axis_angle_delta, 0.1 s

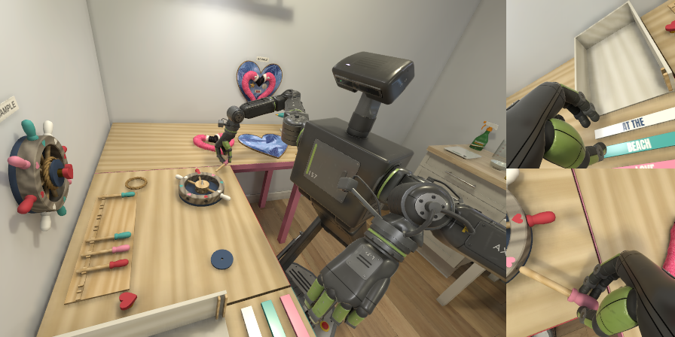R 160 -481 59, -9 51 -85, 43 -75 -50, 13, tips 15 32 124, 24 60 126, 6 61 125, -10 43 56, -22 42 51. L 402 248 232, 0 0 -100, -100 0 0, 28, tips 15 -25 124, 23 -69 125, 6 -68 125, -10 -40 66, -21 -39 60. Base. Camera 670 312 609, -56 -65 -52, -81 57 15

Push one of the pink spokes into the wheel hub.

right position: -0.1 -0.1 -0.8; gripper: 0.0; thumb: 0.2 1.6 -0.5; index: -0.2 -0.9 -0.3; middle: 0.0 -0.8 -0.3; ring: 0.0 0.0 0.0; little: 0.1 -0.1 0.1
left position: 0.0 0.0 0.0; gripper: 2.8; thumb: 0.0 0.0 0.0; index: 0.0 0.0 0.0; ring: 0.0 0.0 0.0; little: 0.0 0.0 0.0
base: 0.0 0.0 0.0
